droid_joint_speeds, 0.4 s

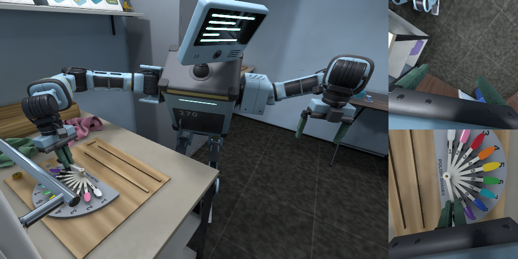R joints 140 65 -102 92 105 -83 128, 549 -393 74, 5 20 -98, 97 -23 0, 7. L joints 35 111 23 112 118 -101 29, 392 436 231, 0 0 -100, 0 100 0, 110. Torso joints 261. Base. Camera 1006 107 548, -86 -12 -50, -17 98 7

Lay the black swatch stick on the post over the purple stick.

[0.01, 0.00, -0.09, 0.01, 0.00, 0.08, -0.01, 1.00, -0.01, 0.00, 0.00, 0.00, -0.01, 0.01, 0.00, 0.00, 0.003, 0.000, 0.000, 0.000]
